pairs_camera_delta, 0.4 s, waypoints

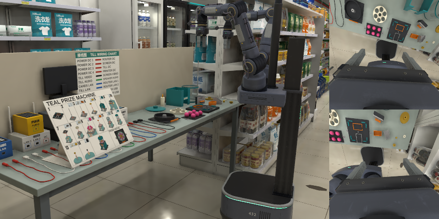R 480 -483 2415, -1 98 22, 41 -20 89, 110. L 249 -436 2122, -1 98 22, 41 -20 89, 110. Base. Camera 518, 1 -98 -22

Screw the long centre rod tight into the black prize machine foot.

R: position x=-4 y=+1 z=+2 rotation rx=-0.1 ry=+0.1 rz=-0.2 | L: position x=-4 y=+1 z=+2 rotation rx=-0.1 ry=+0.0 rz=-0.2 | base forward=+102 left=+2 turn_left=-5.7
